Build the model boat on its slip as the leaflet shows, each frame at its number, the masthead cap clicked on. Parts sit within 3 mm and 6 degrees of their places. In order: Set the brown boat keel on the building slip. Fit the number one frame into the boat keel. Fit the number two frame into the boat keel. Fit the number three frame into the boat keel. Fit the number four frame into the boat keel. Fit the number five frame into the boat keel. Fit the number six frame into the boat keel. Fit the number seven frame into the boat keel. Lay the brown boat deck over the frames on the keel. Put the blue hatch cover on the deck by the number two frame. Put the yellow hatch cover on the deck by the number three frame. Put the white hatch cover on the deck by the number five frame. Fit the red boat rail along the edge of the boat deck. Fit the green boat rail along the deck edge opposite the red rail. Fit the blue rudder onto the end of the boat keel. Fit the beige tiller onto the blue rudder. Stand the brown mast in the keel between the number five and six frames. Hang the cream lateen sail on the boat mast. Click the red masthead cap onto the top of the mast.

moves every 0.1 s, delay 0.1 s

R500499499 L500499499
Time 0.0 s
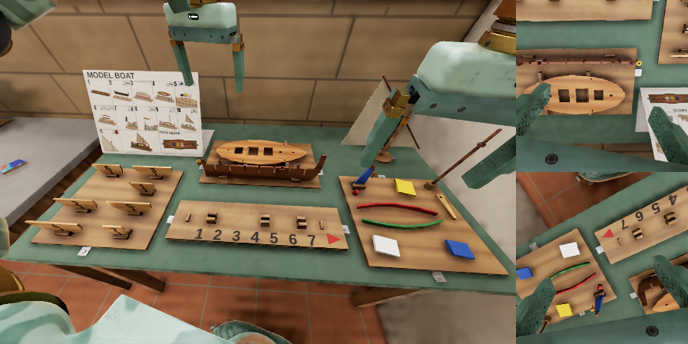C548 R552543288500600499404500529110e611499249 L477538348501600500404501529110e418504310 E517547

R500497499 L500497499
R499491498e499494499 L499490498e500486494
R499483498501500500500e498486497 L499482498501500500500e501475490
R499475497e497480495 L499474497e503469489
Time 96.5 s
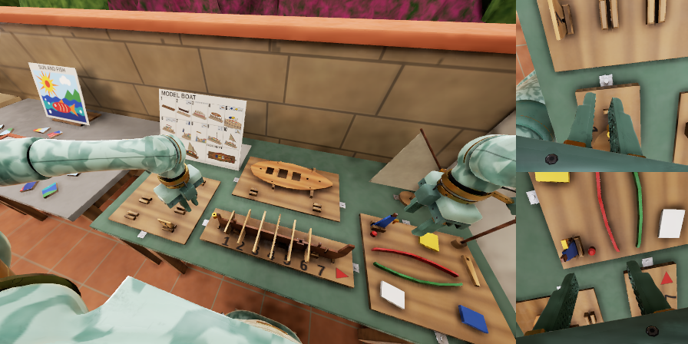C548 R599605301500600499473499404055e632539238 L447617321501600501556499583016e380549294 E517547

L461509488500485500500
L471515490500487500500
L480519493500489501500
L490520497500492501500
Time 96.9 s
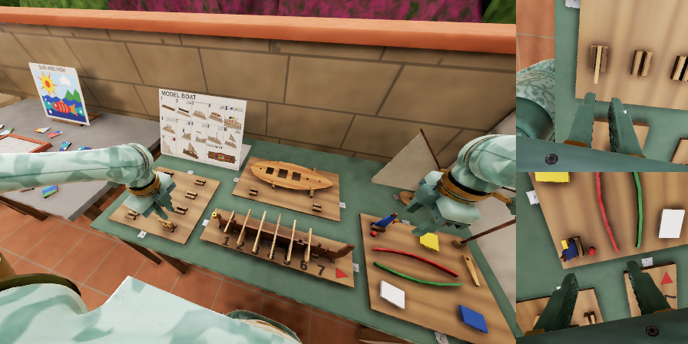C548 R599605301500600499473499404055e632539238 L430622316501600501534499594016e371544279 E517547

L496517499500495500500
L499509499
L500502499500499500500
hold
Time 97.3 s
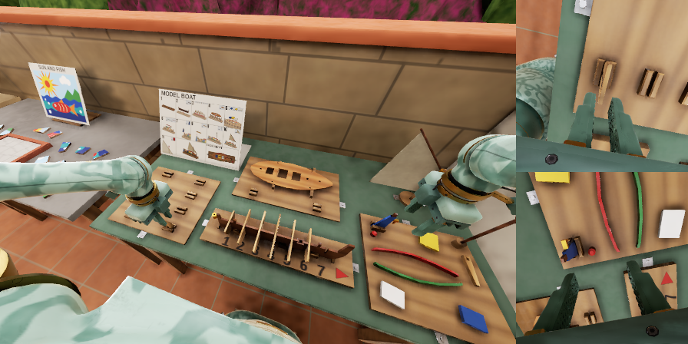C548 R599605301500600499473499404055e632539238 L428628316501600501528499596016e371545279 E517547

hold
L500507500
L501515500
L501518500
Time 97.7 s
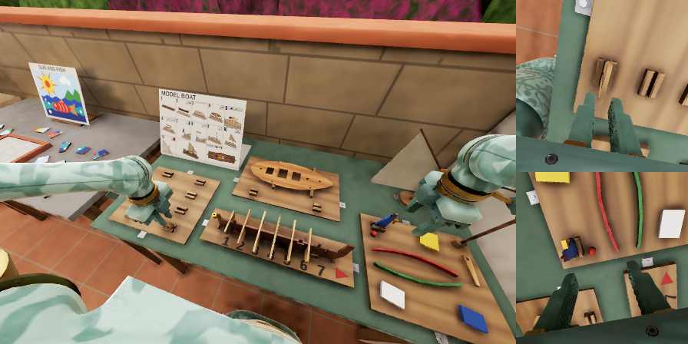C548 R599605301500600499473499404055e632539238 L428630316501600501528499596016e372546280 E517547

L500516500
L499510500
L500505500500500500500
hold
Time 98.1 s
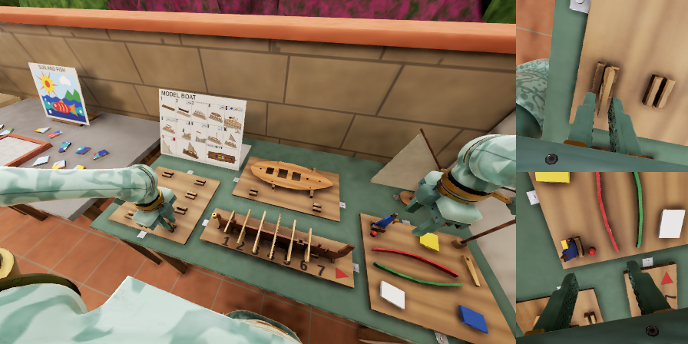C548 R599605301500600499473499404055e632539238 L428635316501600501528499596016e373548282 E517547

hold
hold
L500499499500500500484
hold
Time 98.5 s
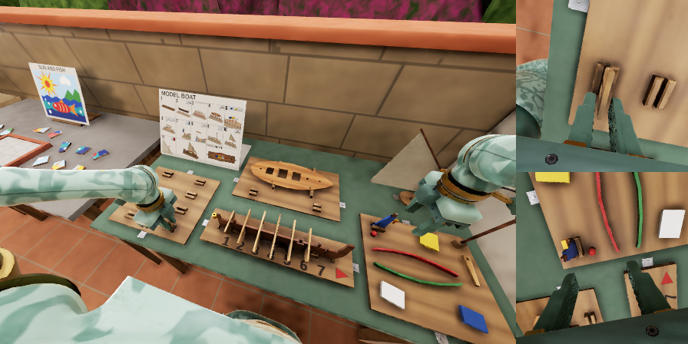C548 R599605301500600499473499404055e632539238 L429636316501600500528499596015e373548282 E517547

hold
hold
L499494500
L499483500
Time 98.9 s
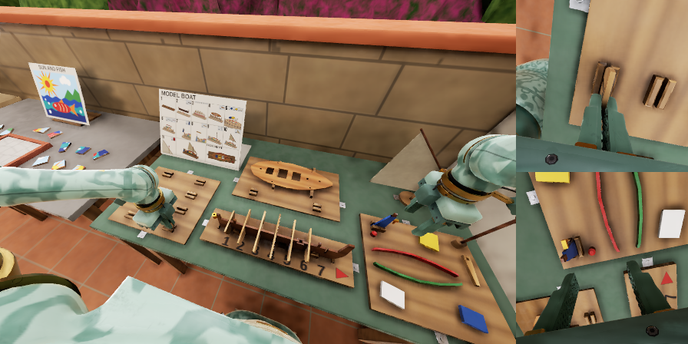C548 R599605301500600499473499404055e632539238 L428635316501600500528500596004e373548281 E517547

L500471500500501500500
L501462500500503500500
L503459500500505500500
L506461502500508500500
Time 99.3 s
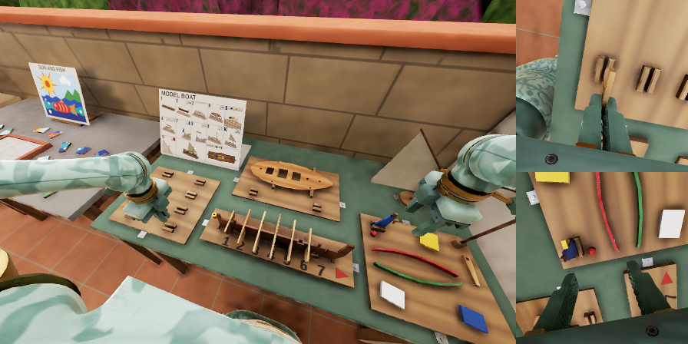C548 R599605301500600499473499404055e632539238 L429620316501600501532499595004e370543277 E517547

L513468504499511500500
L520475506499512500500
L528482509500512501500
L535489511500513500500
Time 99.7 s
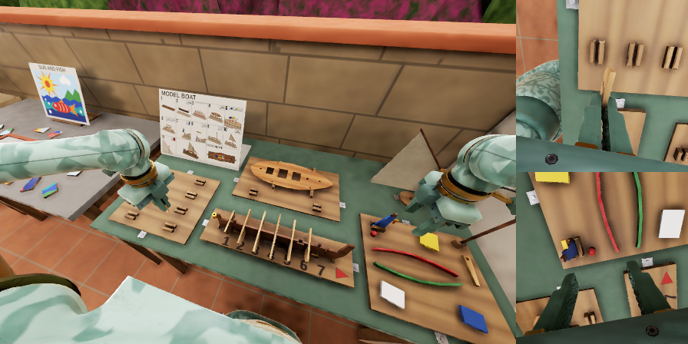C548 R599605301500600499473499404055e632539238 L437609318500600501547499588004e373544283 E517547

L542494511500514500500e527510541
L548498510500515500500
L552499506500516500500
L552500500500517499500
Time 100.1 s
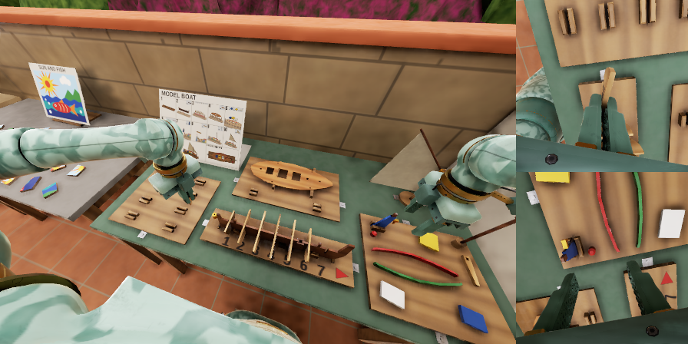C548 R599605301500600499473499404055e632539238 L456608322500600500565500576004e387549301 E517547

L552499494501517499500
L551500488501517499500
L551500484500517500500
L550499482500516500500
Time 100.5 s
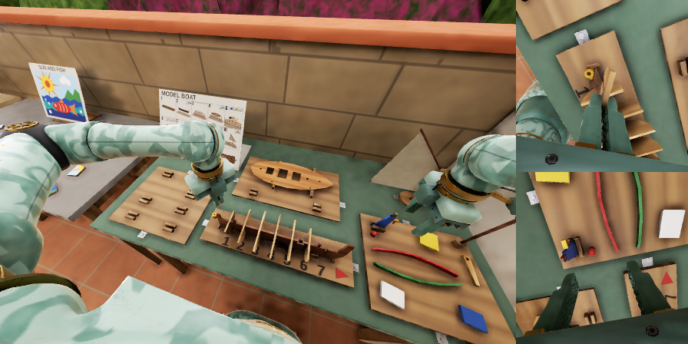C548 R599605301500600499473499404055e632539238 L478608318500600500582500558004e405553315 E517547

L549499481500516499500
L548500479500517499500
L548500479500517499500
L549499479500517499500
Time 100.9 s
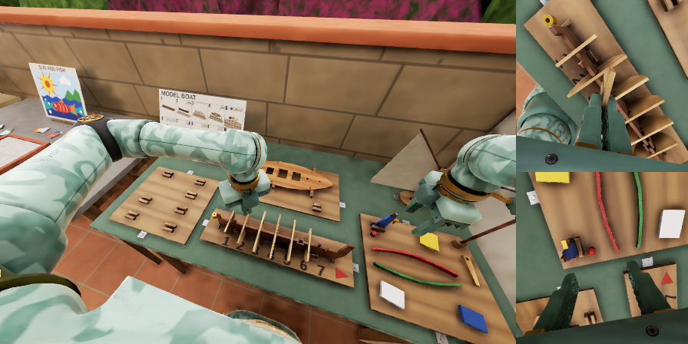C548 R599605301500600499473499404055e632539238 L499608309500600500593500536004e427554323 E517547

L549499480500516499500
L549499480500516499500
L548500480500517499500
L548500480500517499500e552508492
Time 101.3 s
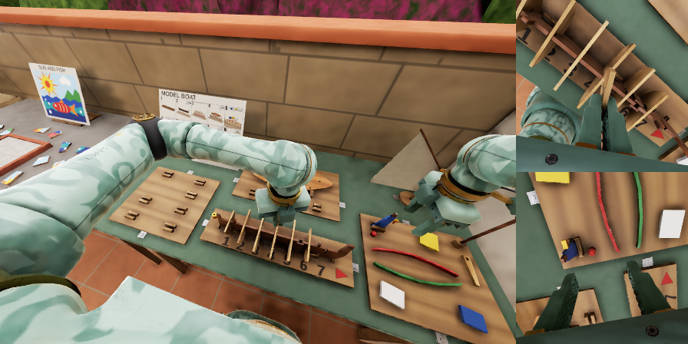C548 R599605301500600499473499404055e632539238 L519608301500600500599500512004e450555324 E517547

L548500480500517499500e550509489
L548500481500516499500e548507486
L545502482500515499500e544508483
L539506484500513499500
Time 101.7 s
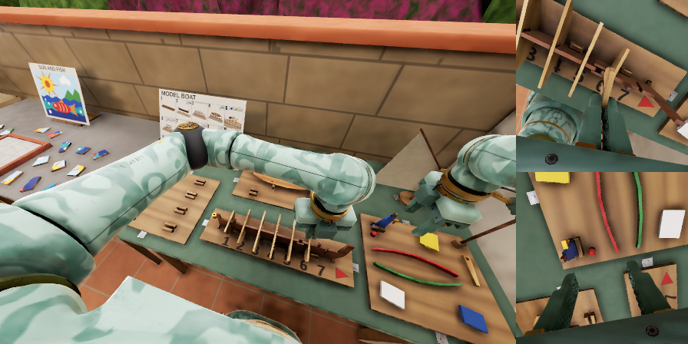C548 R599605301500600499473499404055e632539238 L539608293500600500599500489004e471558318 E517547

L530511487500511499500
L520516492500510499500
L511518496500508499500
L504516499500505499500
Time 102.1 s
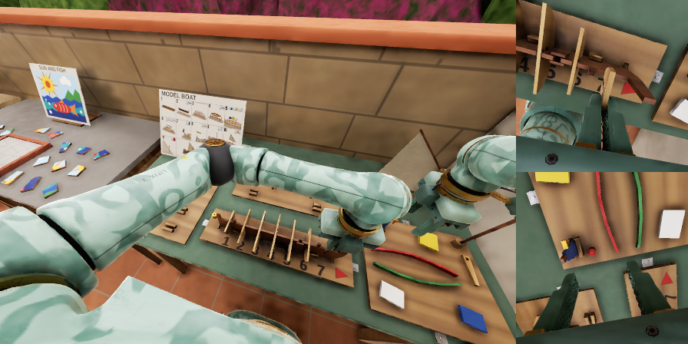C548 R599605301500600499473499404055e632539238 L549614289500600499597500474004e480564312 E517547

L501511500
hold
hold
L499500500
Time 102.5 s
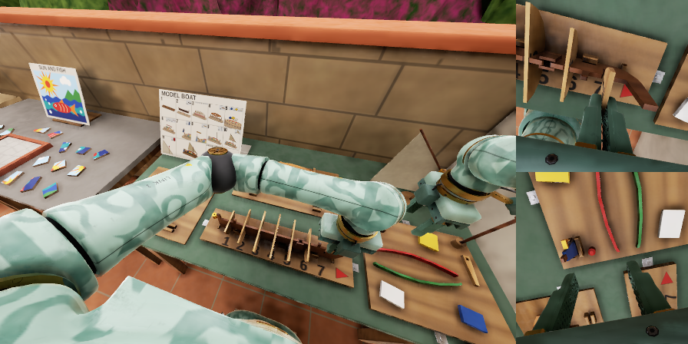C548 R599605301500600499473499404055e632539238 L549617289501600500596499473004e480566311 E517547

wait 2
L500501500
L500503500
L500504499
L499505499
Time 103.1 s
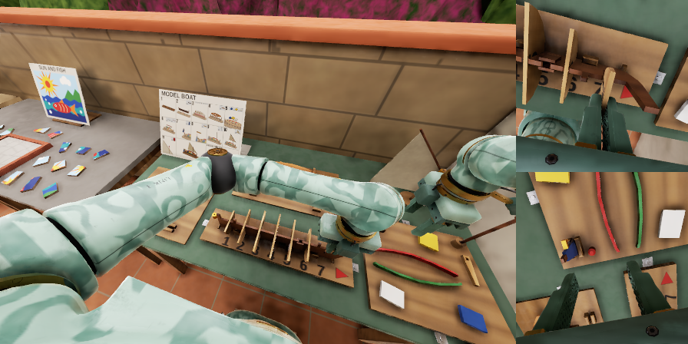C548 R599605301500600499473499404055e632539238 L549619289501600499596499473004e480567311 E517547

L499505499
L500506500
L500506500
L500505500
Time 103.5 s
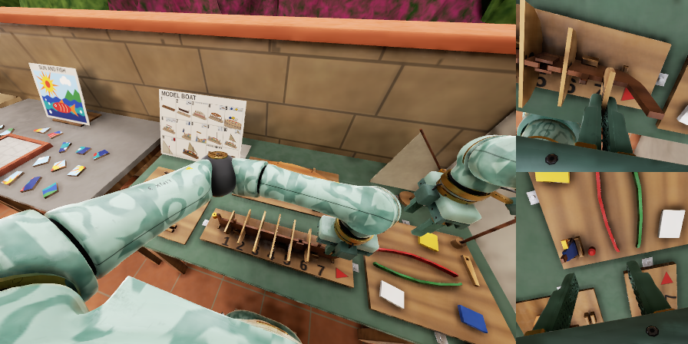C548 R599605301500600499473499404055e632539238 L549621289501600499596499472004e479569310 E517547

L499505500
L499505500
L500505500
L500505500
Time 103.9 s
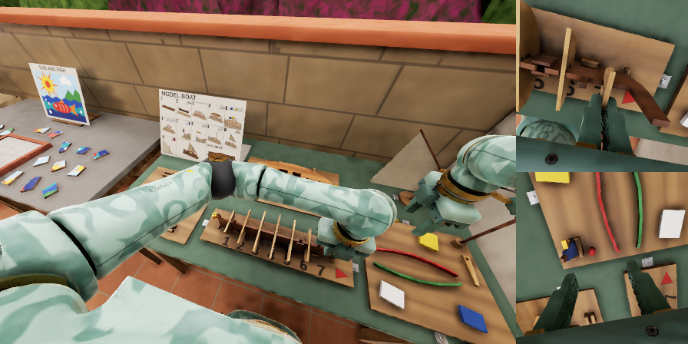C548 R599605301500600499473499404055e632539238 L549624289501600499596499473004e479570310 E517547

L500506499
L500506499
L500506499
L500505500
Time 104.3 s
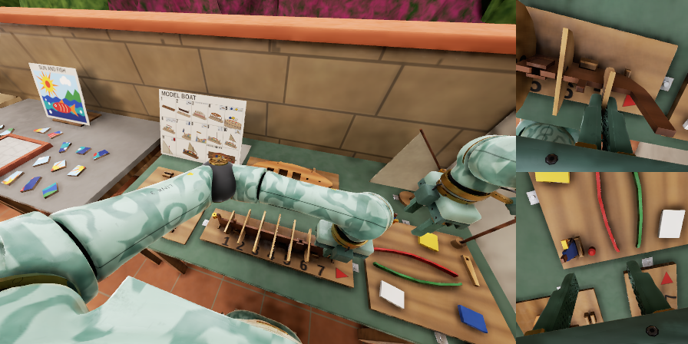C548 R599605301500600499473499404055e632539238 L549626289501600499596499473004e479572309 E517547

L499505500
L499505500
L500506500
L500506500
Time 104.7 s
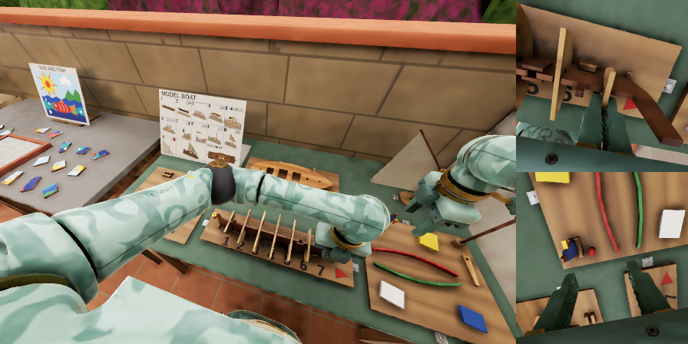C548 R599605301500600499473499404055e632540238 L549629289501600499596499473004e479573308 E517547

L500505499
L499505499
L499505500
L500505500
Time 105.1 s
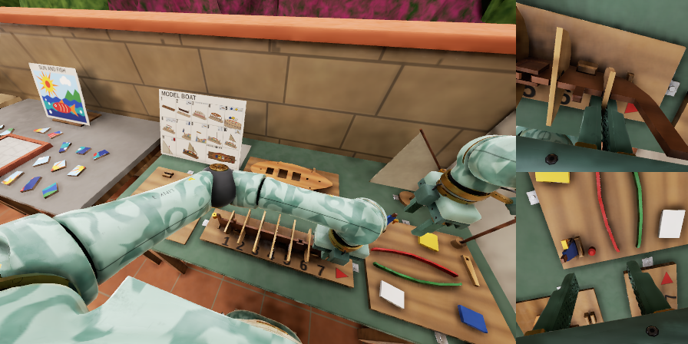C548 R599605301500600499473499404055e632539238 L549631289501600499596499473004e478575308 E517547

L500504500
L500503499
hold
hold
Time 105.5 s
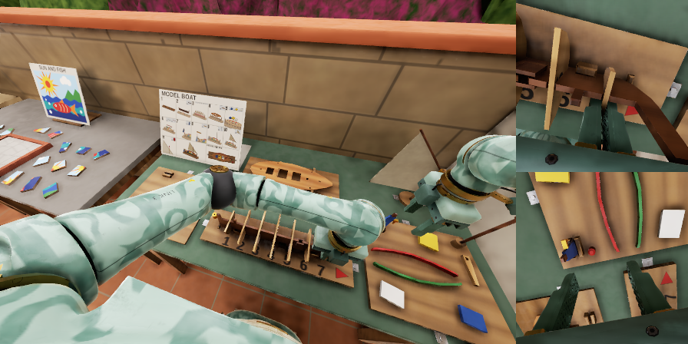C548 R599605301500600499473499404055e632540238 L549632289501600500596499473004e479575308 E517547

L500500500
hold
hold
hold
L500500500500500500512
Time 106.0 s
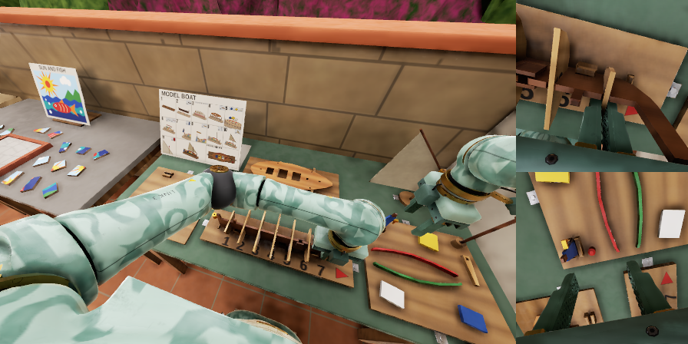C548 R599605301500600499473499404055e632539238 L549632289501600500596499473004e479575307 E517547

hold
hold
hold
hold
L499493499
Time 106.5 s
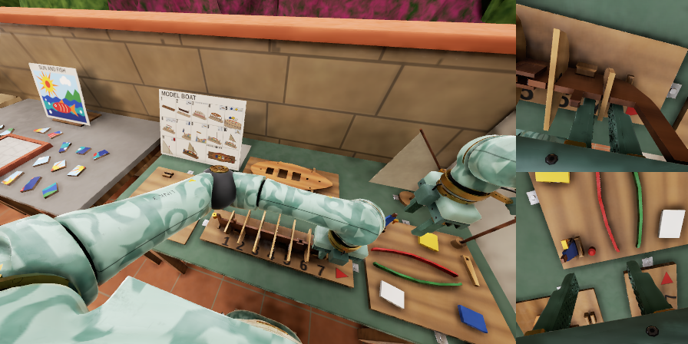C548 R599605301500600499473499404055e632539238 L549632289501600500596499473016e479575307 E517547

L499485499
L500476500
L500470500
L500471500
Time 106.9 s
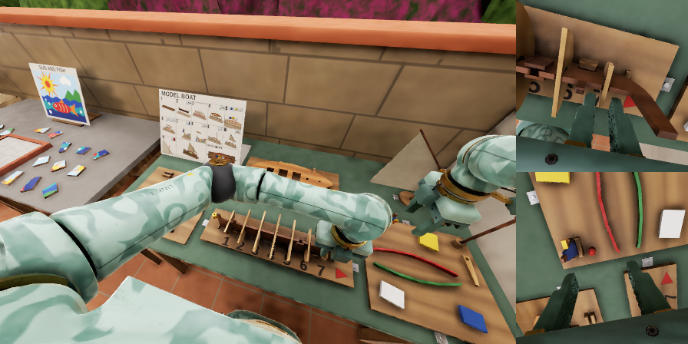C548 R599605301500600499473499404055e632539238 L549623289501600500596499473016e479569310 E517547

L500475499500500500500
L500484499
hold
L499499500
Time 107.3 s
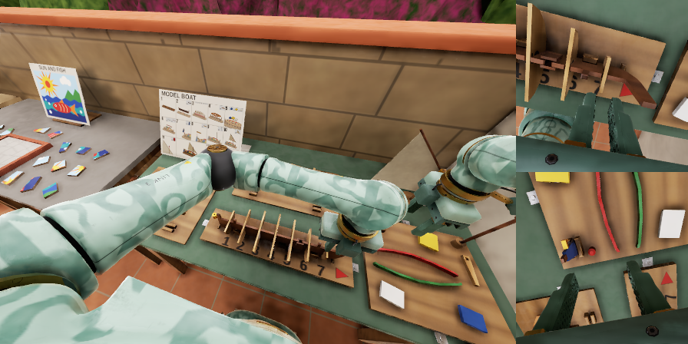C548 R599605301500600499473499404055e632540238 L549616289501600500596499472016e480564312 E517547

hold
hold
B501506507
B503520522
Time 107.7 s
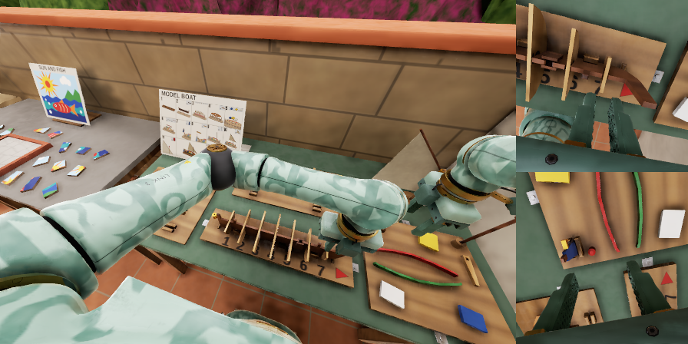C548 R599605301500600499473499404055e632540238 L549616289501600500596499472016e480564312 E517547

B504534539
B505543549
B505543549
B504534538
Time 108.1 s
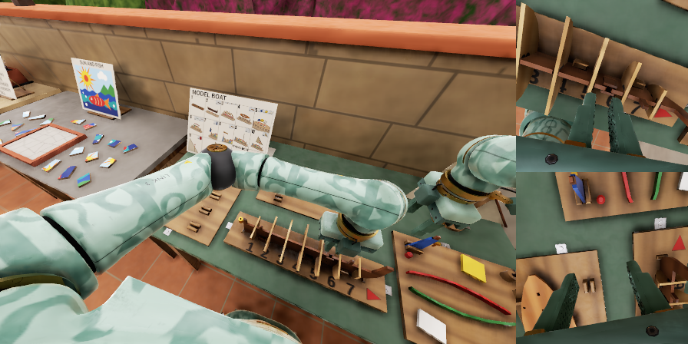C548 R599605301500600499473499404055e635539234 L549616289501600500596499473016e484564310 E517547

B502518520
hold
hold
hold
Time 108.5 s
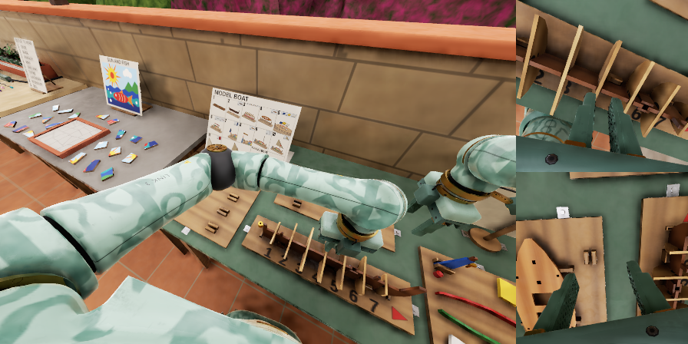C548 R599605301500600499473499404055e631540238 L549616289501600500596499472016e479565312 E517547

hold
hold
hold
hold
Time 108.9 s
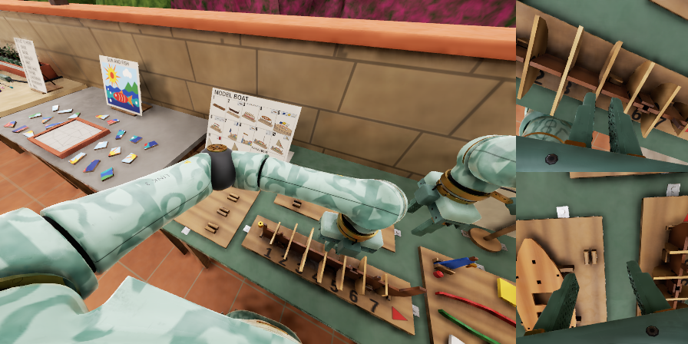C548 R599605301500600499473499404055e632540238 L549616289501600500596499473016e480564312 E517547

hold
hold
E495500
E474501
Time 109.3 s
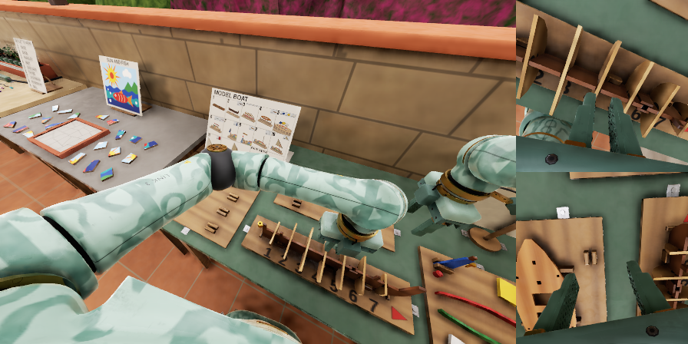C548 R599605301500600499473499404055e632539238 L549616289501600500596499473016e480564312 E517547

E442502
E408503
E386504
E380504
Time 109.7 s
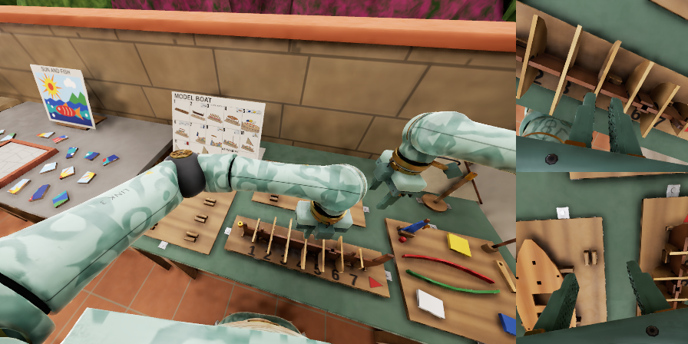C548 R573605328500600499504499400055e623539278 L529616301501600500600499504016e456564302 E499548

E392504
E422503
hold
hold
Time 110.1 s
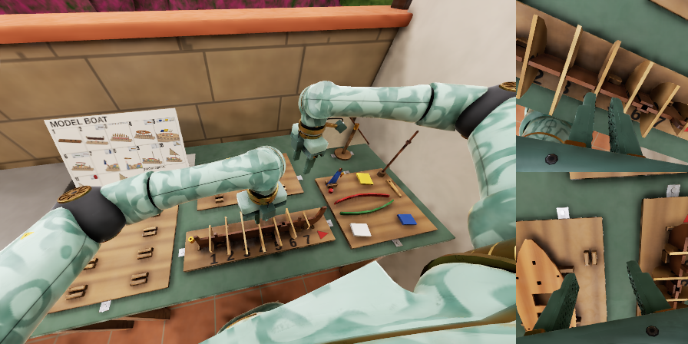C549 R531604348501600499541499409055e596539321 L500616306501600500591499541016e432564280 E477549

hold
hold
hold
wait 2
R489500503500501500500 L498490500500497500500
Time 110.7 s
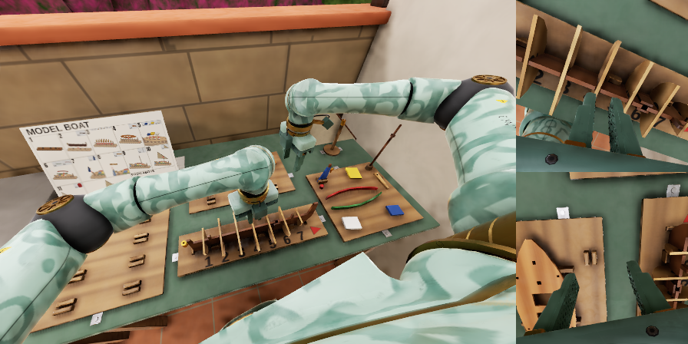C549 R528604349501600499543499410055e594539323 L498616306501600500590499543016e431564278 E476549

R476500506 L496481500500494500500
R464501508500502500500 L492477501500492500500
R458501508500504500500 L487477502500491500500
R458502508501504500500 L482478503500490500500
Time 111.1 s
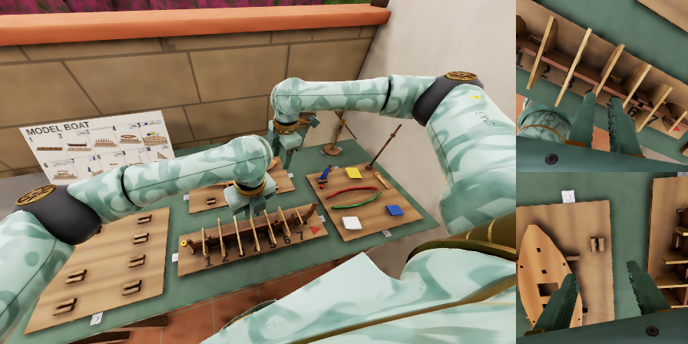C549 R515605352501600499540498408055e582539329 L495607307501600501585499552016e428557279 E476549

R460504508501504500500 L477480504500490500500
R463506508 L472483505500489500500
R465507507500503501500 L467485506500488500500
R468508506501503501500 L463488507499487500500
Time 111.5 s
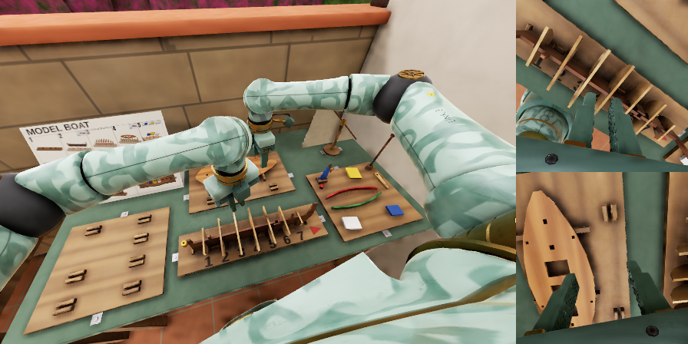C549 R500608355501600499536498407055e566541332 L484600309501600501576499565016e418550278 E476549

R469509506501503500500 L459489508499486500500
R471511506501503500500 L454491508500484500500e469494485
R474512505 L452493509500483500500e469496483
R477514505501502501500 L450496509500483501500e471497482
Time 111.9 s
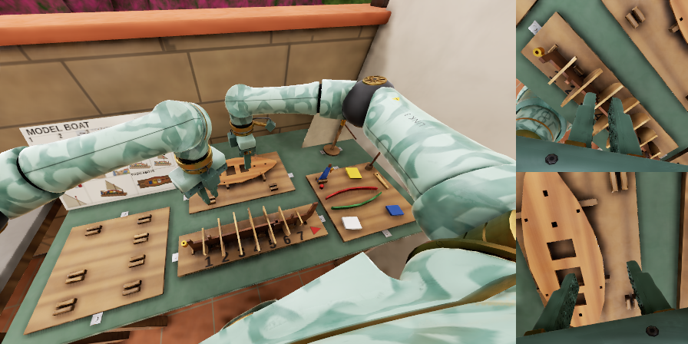C549 R487612358501600499532499405055e553544333 L465596313502600501559498581016e405547271 E476549

R480516504500503501500 L450497509500483501500
R482517504 L449499509500483500500
R485519503501502500500 L449499509500483500500
R487521503501502500500 L449500510500483501500
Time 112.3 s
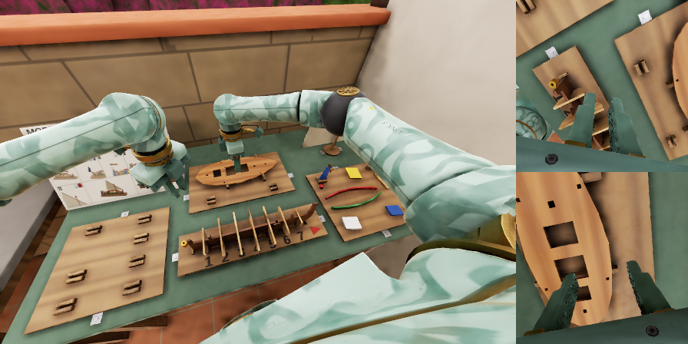C549 R479620360501600499529499404055e543549331 L443596317501600501537499593016e394546263 E476549

R490522502500502500500 L450499510500483501500
R493523502500502500500 L450499510500483500500
R496523501501502500500 L450499509500483500500
R498522500501502501500 L449500509500483501500
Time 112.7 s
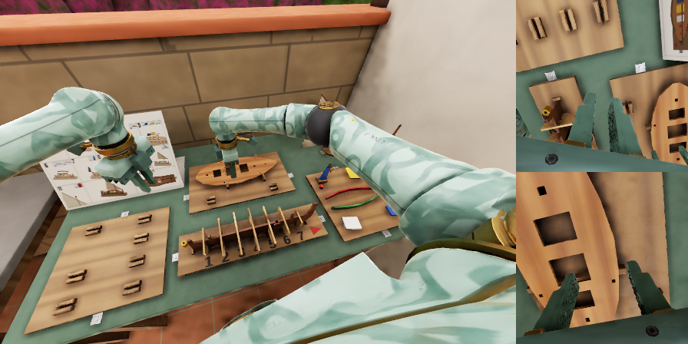C549 R476630361502600499526499404055e537555329 L422595322501600501513499599016e387545257 E476549

R499518500 L450500509500483501500
R500510499 L451499509500483500500
R500503499 L453499509500484500500
L458499508501486501500
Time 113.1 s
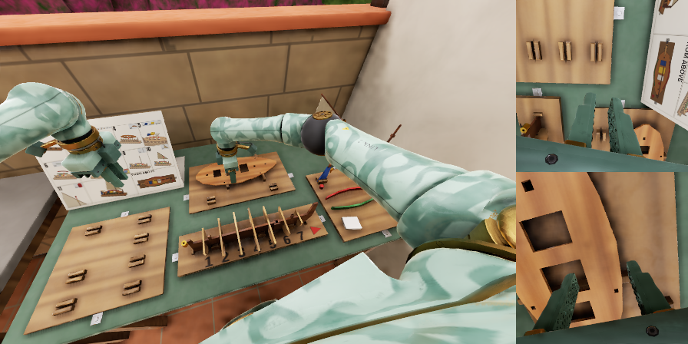C549 R476635361500600499525499403055e536558328 L403596325501600500491500600016e385545255 E476549

L466499506501488501500
L475499505500491501500
L482499503500494501500
L490500502
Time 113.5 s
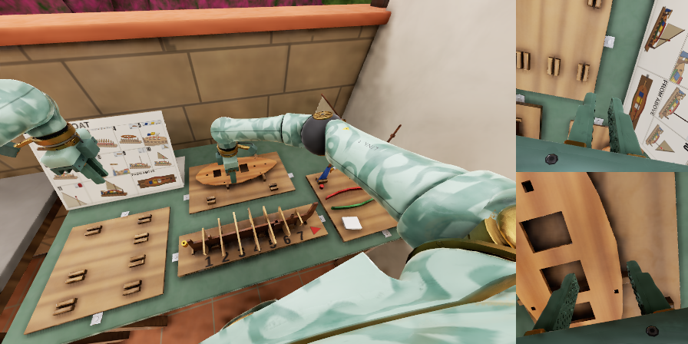C549 R476635361500600499525499403055e536558328 L389596328501600500475500597016e386545255 E476549

hold
hold
hold
L501499499
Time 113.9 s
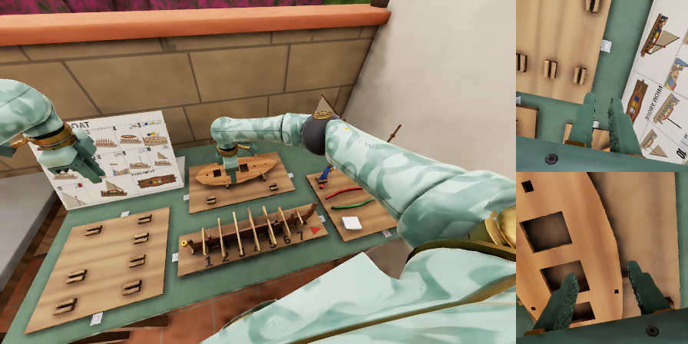C549 R476635361500600499525499403055e536558328 L388596328500600501474499597016e386545255 E476549

R500501500
R500508500500501499500
R500516499
R500519499
R500517499
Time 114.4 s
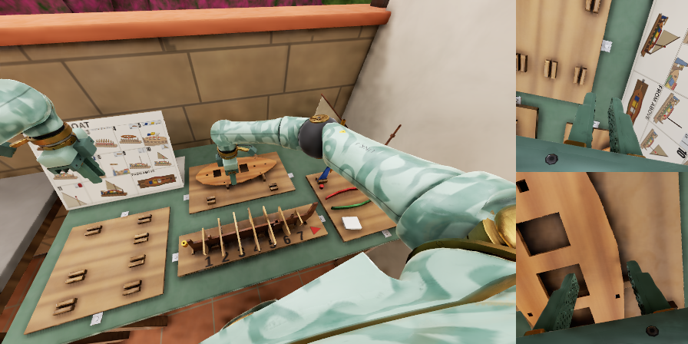C549 R476638361501600499524499403055e534560327 L388596328500600501474499597016e386545255 E476549

R501511500
R501506500
hold
hold
